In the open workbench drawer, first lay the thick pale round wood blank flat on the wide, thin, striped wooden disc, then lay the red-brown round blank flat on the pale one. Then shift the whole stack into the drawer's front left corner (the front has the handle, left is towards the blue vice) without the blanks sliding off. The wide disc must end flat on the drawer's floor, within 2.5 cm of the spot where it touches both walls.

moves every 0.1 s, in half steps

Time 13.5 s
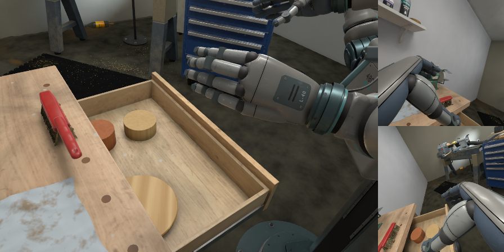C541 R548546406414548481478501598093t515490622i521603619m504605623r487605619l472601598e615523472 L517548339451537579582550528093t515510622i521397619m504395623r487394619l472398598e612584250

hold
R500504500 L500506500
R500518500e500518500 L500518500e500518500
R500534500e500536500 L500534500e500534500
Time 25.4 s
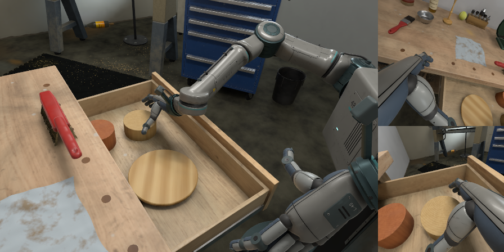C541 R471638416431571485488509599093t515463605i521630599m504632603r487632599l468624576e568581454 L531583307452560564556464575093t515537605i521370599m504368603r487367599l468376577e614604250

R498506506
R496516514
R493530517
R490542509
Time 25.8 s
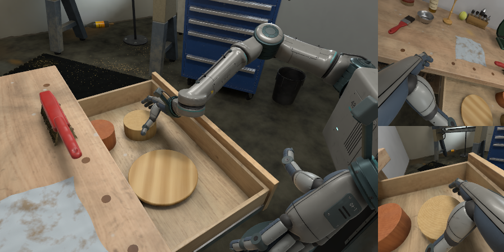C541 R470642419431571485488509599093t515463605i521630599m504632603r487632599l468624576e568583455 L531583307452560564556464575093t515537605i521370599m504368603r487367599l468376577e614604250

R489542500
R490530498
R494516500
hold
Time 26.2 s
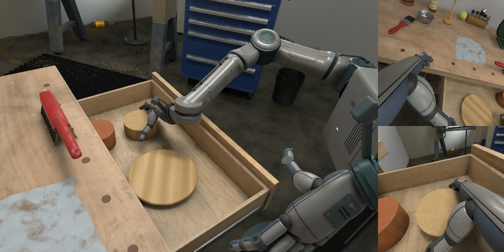C541 R468648419431571486488509599093t515463605i521630599m504632603r487632599l468624576e567587453 L531583307452560564556464575093t515537605i521370599m504368603r487367599l468376577e614604250

hold
Rt500504503i500495505m500495505r500495505l501496505
hold
Rt500504503i500495505r500495505
Rt500504502i500494505m500495504r500495505
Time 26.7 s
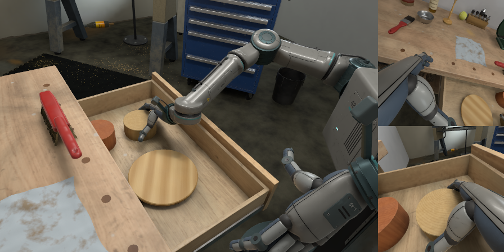C541 R468648419431571486488509599093t515466608i521626603m504628607r487628603l469621581e566587453 L531583307452560564556464575093t515537605i521370599m504368603r487367599l468376577e614604250

Rt500504502i500494505m500495504r500494505
Rt500504502i500498501m500495504r500494505
Rt500504505m500496504r500493505l499503496
Rt500504505i500501499m500496504r500494504
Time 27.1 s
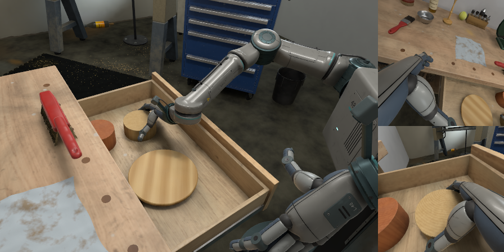C541 R468648419431571486488509599093t515471611i521622606m504622612r487621610l469621581e567587453 L531583307452560564556464575093t515537605i521370599m504368603r487367599l468376577e614604250

Rt500505504m500496503r500494504l499503496
Rt500505503m500495504r500494504
Rm500495504r500497502
Rt500498499m500497502r500501499
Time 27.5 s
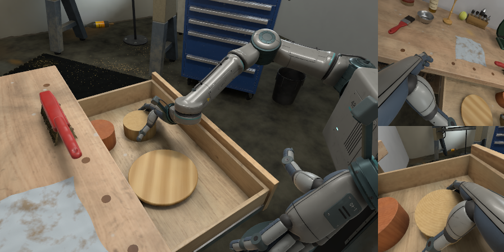C541 R468648419431571486488509599093t515475615i521623606m504617616r487615614l468624577e566587453 L531583307452560564556464575093t515537605i521370599m504368603r487367599l468376577e614604250

R500502500t500512505i499492504m500496500r500499500
Rt501530510i499485507m500491501r500497501
Rt503546512i499479508m500487502r500494503l500500501
Rt501540509i500481507m500485503r500493503
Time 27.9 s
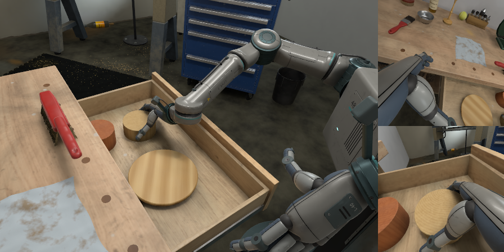C541 R468648419431571485488509599093t517484619i521619608m504617616r487615613l468624577e567587453 L531583307452560564556464575093t515537605i521370599m504368603r487367599l468376577e614604250

Rt499537508i500479508m500482504r501492503
Rt498535506r501491504
Rr501492503l501499501
Rt497532505i500480507m501482504l501499502
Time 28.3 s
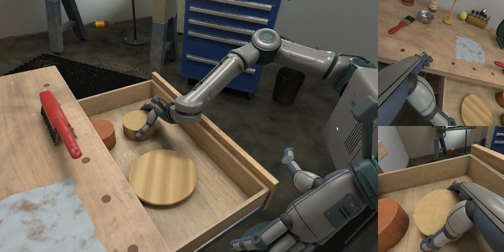C541 R468647419431570485488509599093t518491622i521617609m504616616r488614614l468623578e567587453 L531583307452560564556464575093t515537605i521370599m504368603r487367599l468376577e614604250

Rr501491503
Rt496531505r501492503l500500499
Rt496530504l500499501
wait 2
Rt495529504i500480507r500491503l500501499
hold
Rt494528504m500482504
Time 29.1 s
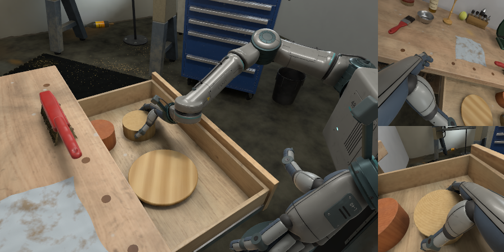C541 R468647419431570485488509599093t517492622i522616610m505615617r488613614l469623579e567587453 L531583307452560564556464575093t515537605i521370599m504368603r487367599l468376577e614604250

Rt494528504r501492503l500499501
hold
Rt494527504i500480506m500482503
Rr501491503l500501499
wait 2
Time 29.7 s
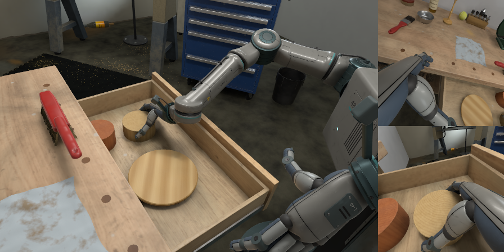C541 R468647419431570485488509599093t515490622i522614610m505614617r488612615l469623579e567587453 L531583307452560564556464575093t515537605i521370599m504368603r487367599l468376577e614604250

hold
Rt496528504m500482503r500492503l500499502
hold
hold
Rt497527505r500491503l501499502
hold
hold
Rm500482503r500491503l500498502
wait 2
Rt498528505r501490504l500501499
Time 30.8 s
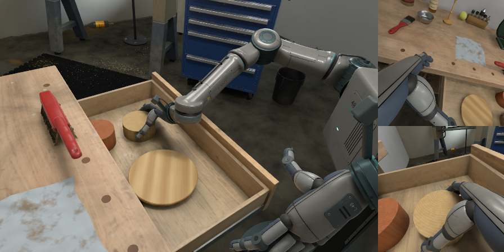C541 R468647419431570485488509599093t516489622i522614611m505613617r488611615l469619583e567587453 L531583307452560564556464575093t515537605i521370599m504368603r487367599l468376577e614604250

hold
hold
R500494496m500481503r500488504
R504482491
R512468472502498501500
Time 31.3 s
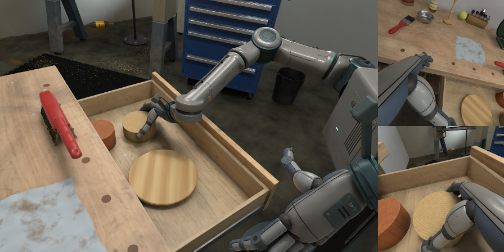C541 R469646418431571485488509599093t515489622i522610612m504611618r488609617l469620582e567585453 L531583307452560564556464575093t515537605i521370599m504368603r487367599l468376577e614604250

R520460457502494501500t499533502i499483506m500480504r501489504l500499501
R531458437500488500500
R539464427500484500500e501478492
R542476420500482500500t502532502r501488504l500501499e498486488
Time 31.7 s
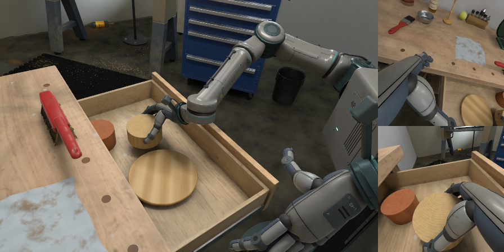C541 R475638405432571480480509598093t513490621i521608614m504608620r488607618l469619583e567580451 L531583307452560564556464575093t515537605i521370599m504368603r487367599l468376577e614604250

R541486417500480500500
R542492416500480500500t503534502i500486503m501484502r500496501
R541496417500480500500i500487503r500498501l500499501
R540500421500482500500
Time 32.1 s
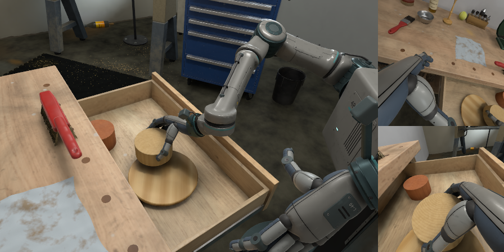C541 R485637385436571469464508593093t515488620i521607615m504607621r487606618l469620583e566578447 L531583307452560564556464575093t515537605i521370599m504368603r487367599l468376577e614604250

R538502425500484500500
R532502433500486500500
R526502448500490500500
R520502463i500488503m501485502r501496501l500501499
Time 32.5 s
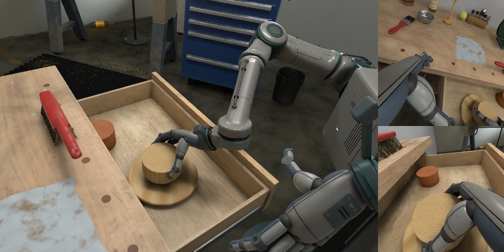C541 R491637371439571464456508590093t514488620i521607615m504607621r487607619l469619583e565577441 L531583307452560564556464575093t515537605i521370599m504368603r487367599l468376577e614604250

R513500475
R505498489t502537502i499486503m500483502r501487503
R503498497t502540501i499484505m500480503l500500501
Rr500493503
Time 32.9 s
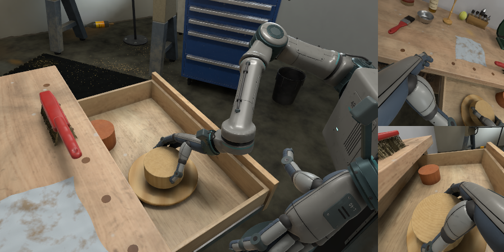C541 R493637369439571464456508590093t515487620i521606615m503606621r487604619l469620582e564577438 L531583307452560564556464575093t515537605i521370599m504368603r487367599l468376577e614604250

hold
R499500502m501483502r501496502l501499502
R498504506r501492502
R496510509r501490503l501498502
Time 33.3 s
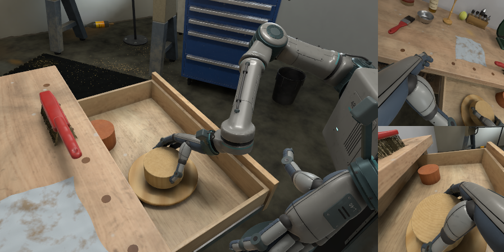C541 R492638370439571464456508590093t515487620i521607616m503606622r487605620l470618584e564577438 L531583307452560564556464575093t515537605i521370599m504368603r487367599l468376577e614604250

R498516510
R499518508i500485503r501493502l500499501
R501514503r501491502
R500512500t500532503i500489503m501487502r501494502e498512504
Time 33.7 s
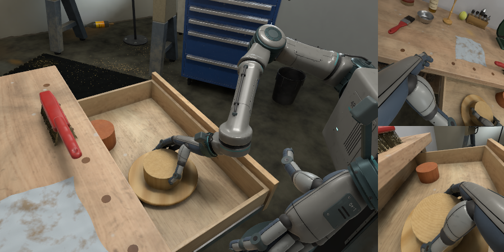C541 R492642371439571464456508590093t516487620i521606616m504606622r487604620l470617585e564579439 L531583307452560564556464575093t515537605i521370599m504368603r487367599l468376577e614604250

Rt500511502i500497501m500496501r500498501
R500504500t498499499i500501499m500501499r500501500l500501499
R500502500t498497498i499503498m499503498r499502499l499503497
R499500502t503494497i499504497m499504497r500504498l499504494
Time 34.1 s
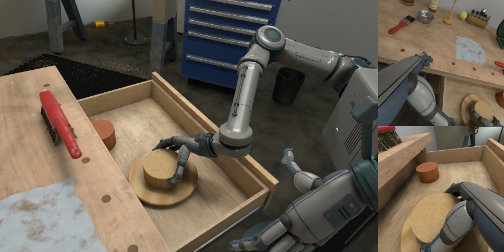C541 R492642371439571464456508590093t516484619i521609614m504608621r487607619l470619584e564580439 L531583307452560564556464575093t515537605i521370599m504368603r487367599l468376577e614604250

Rt501487494i499517488m500517487r500524481l499504494
Rt498480485i500520486m500519486r500525480l499504494
Rt496484489r501517487
Rt497491492i501507494m500510492r500507493
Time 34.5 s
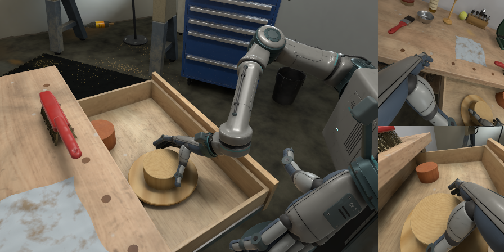C541 R492642371439571464456508590093t514465607i521629600m503627607r487631601l468624577e564579439 L531583307452560564556464575093t515537605i521370599m504368603r487367599l468376577e614604250

Rt500497496
Ri501501499
R500498500
R498486506
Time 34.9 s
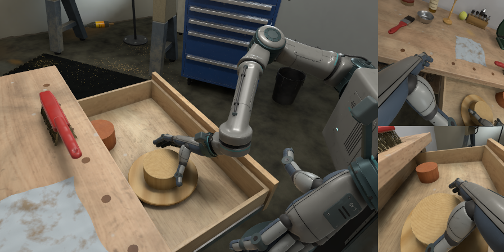C541 R492642371439571464456508590093t515463605i521630599m503632603r487632599l468624577e564579439 L531583307452560564556464575093t515537605i521370599m504368603r487367599l468376577e614604250

R491472516
R470468535500498500500
R447474554497496501500
R431482566497494503500
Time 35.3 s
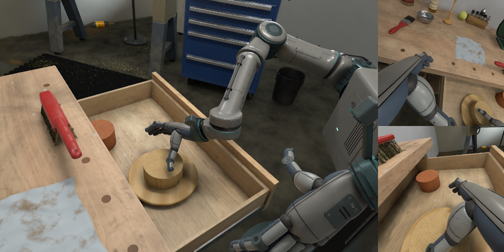C541 R484635380440570462455509589093t515463605i522630599m503632603r487632599l468624577e565578445 L531583307452560564556464575093t515537605i521370599m504368603r487367599l468376577e614604250

R423490570497490503500
R422498567498488506500
R418506567498486506500e507542535
R415512562496486505500
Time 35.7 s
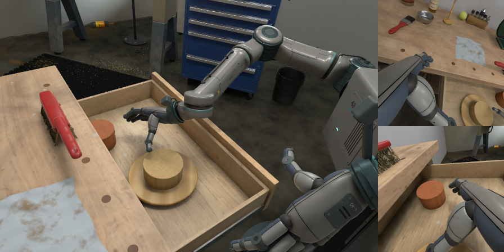C541 R466635394441567455446509584093t515463605i522630599m503632603r487632599l468624577e567584454 L531583307452560564556464575093t515537605i521370599m504368603r487367599l468376577e614604250

R412516559496488505500
R419518542498492506500
R429518529498494504500
R446516514
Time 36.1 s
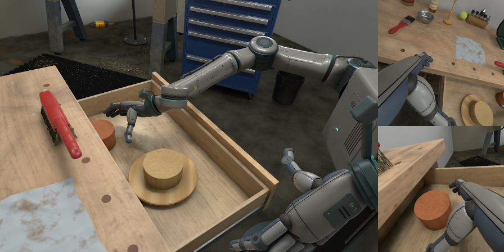C541 R450639403443565450441509580093t515463605i522630599m503632603r487632599l468624577e566592452 L531583307452560564556464575093t515537605i521370599m504368603r487367599l468376577e614604250

R463512506
R481508499499500502500
hold
hold
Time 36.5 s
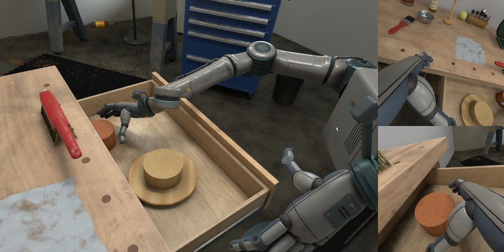C541 R446640403442564450441509580093t514463605i522630599m503632603r487632599l468624577e564594448 L531583307452560564556464575093t515537605i521370599m504368603r487367599l468376577e614604250

R500500500
R497500501
R485500500
R471502501t500503502i500496504m501496503r500496504l501498503
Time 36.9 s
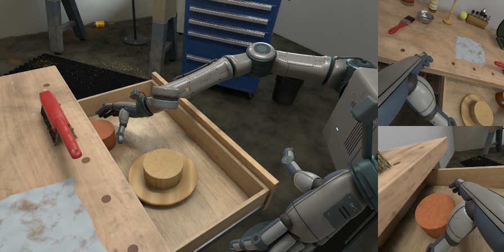C541 R444640403442564450441509580093t515463605i522630599m503632603r487632599l468624577e564595446 L531583307452560564556464575093t515537605i521370599m504368603r487367599l468376577e614604250

R467514497t500507505i499497502m501498501
R473528493t500502502i500497503m500497503r500497503l501498503
R482530492t500509506i500496503m500497502
R489522495t500498498i500499501m500499501
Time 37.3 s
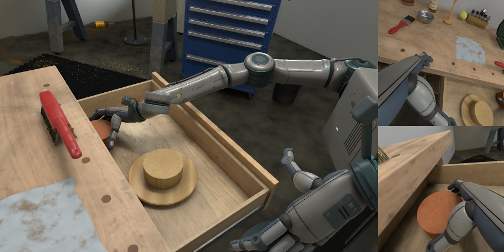C541 R439645402442564450441510580093t514470610i521625603m504628606r487629603l469621580e562599437 L531583307452560564556464575093t515537605i521370599m504368603r487367599l468376577e614604250

R496512498t500498498
Rm500501500
hold
Rt501504503i500497503m500496504r500496504l501496505
Rt501505504m500495504
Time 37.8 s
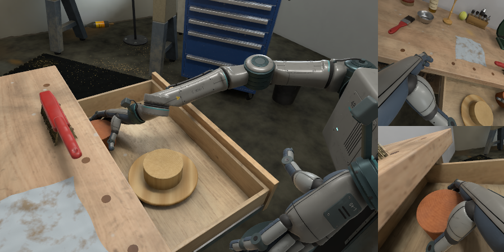C541 R439646402442564450441509580093t514467608i521626603m504628607r487628603l469621581e562601436 L531583307452560564556464575093t515537605i521370599m504368603r487367599l468376577e614604250

Rt501505505i500496504m500495505r500495504l501496505
Rt500504505i500496504m500495504r500494504l501495505
Ri500495504m500495504r500494504l501495505
Rt500505503i500495504m500494504l501496504
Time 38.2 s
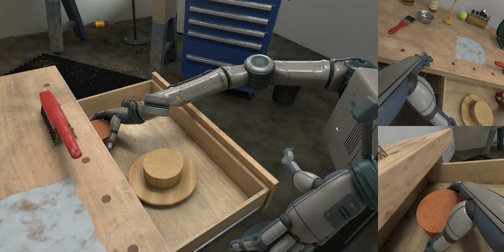C541 R439646402442564450441509580093t515473614i521620608m504621613r487621609l471614588e562600436 L531583307452560564556464575093t515537605i521370599m504368603r487367599l468376577e614604250

Ri500494504m500495504r500497503l501497503
Ri500495504m500495504r500497503l501496504
Ri500499501m500495503r500497503l500496504
Rt500501500i500501499m500494503r500495503l500496504
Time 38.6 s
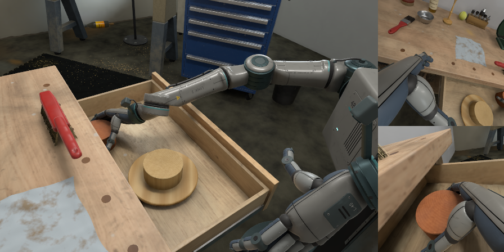C541 R439646402442564450441509580093t515477617i521616612m504615617r487618612l472610592e562600436 L531583307452560564556464575093t515537605i521370599m504368603r487367599l468376577e614604250

Rt500502500m500494503r500494504l500496503
Rt500504501m500495503r500494504l500493505
Rt500505502m500496503r500495503l500492505
Rt500504502m500501499r500493503
